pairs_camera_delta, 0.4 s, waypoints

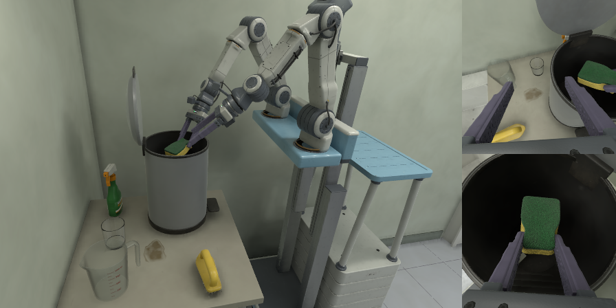R -183 -44 1130, -41 91 -11, -81 -30 50, 43. L -117 -61 920, -80 57 22, -7 -44 90, 80. Camera 792, 6 -90 -43

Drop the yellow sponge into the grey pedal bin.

R: position x=+1 y=-13 z=-6 rotation rx=-1.4 ry=-0.7 rz=+0.5 grip=+37 | L: position x=+0 y=+0 z=+0
